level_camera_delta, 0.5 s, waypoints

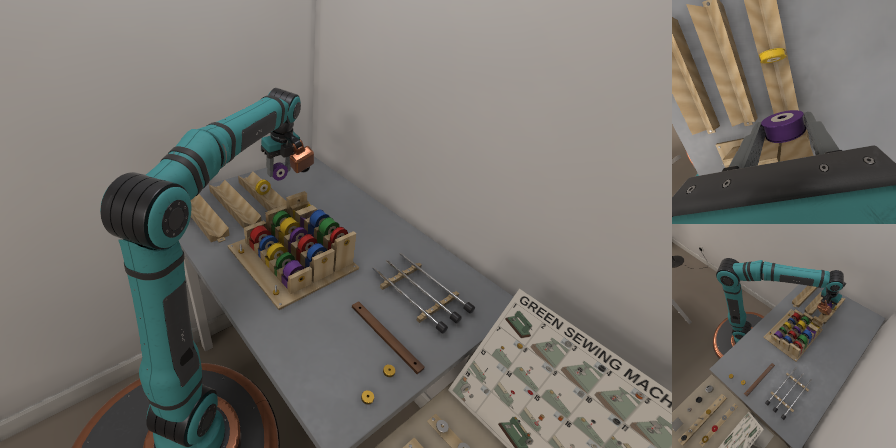R -144 644 1118, -9 99 11, 79 0 61, 55. Camera 811, 4 61 79, 100 -6 0

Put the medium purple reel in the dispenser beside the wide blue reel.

R604500369500500499490
